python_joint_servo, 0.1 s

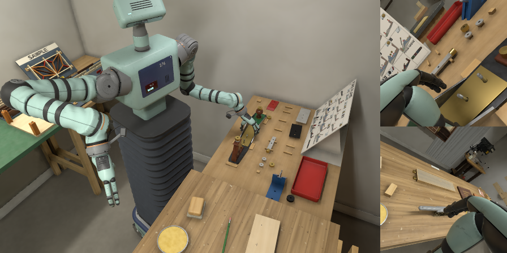R joints 30 114 -28 118 -122 73 -137, 396 -466 420, 0 0 -100, 87 -50 0, 81, tips 13 -10 103, 18 89 104, 3 90 105. L joints -19 12 12 111 30 -68 23, 311 389 41, 0 2 -100, -96 -27 -1, 69, tips 12 1 105, 20 -79 106, 5 -83 105. Torso joints 432. Base. Camera 946 -677 1081, -55 54 -63, 72 69 -5
right.servo_j([0.523, 1.984, -0.483, 2.055, -2.122, 1.278, -2.383])
right.gripper.move(0.081)
right.move_thumb(0.013, -0.010, 0.103)
right.move_index(0.018, 0.089, 0.104)
right.move_middle(0.003, 0.090, 0.105)
left.servo_j([-0.324, 0.209, 0.203, 1.939, 0.530, -1.192, 0.406])
left.gripper.move(0.069)
left.move_thumb(0.012, 0.001, 0.105)
left.move_index(0.020, -0.079, 0.106)
left.move_middle(0.005, -0.083, 0.105)
torso.move(0.432)
base.move(0.000, 0.000, 0.000)

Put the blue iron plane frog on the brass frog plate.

left.servo_j([-0.324, 0.209, 0.203, 1.939, 0.530, -1.193, 0.407])
left.gripper.move(0.067)
left.move_thumb(0.012, 0.000, 0.105)
left.move_middle(0.005, -0.079, 0.105)
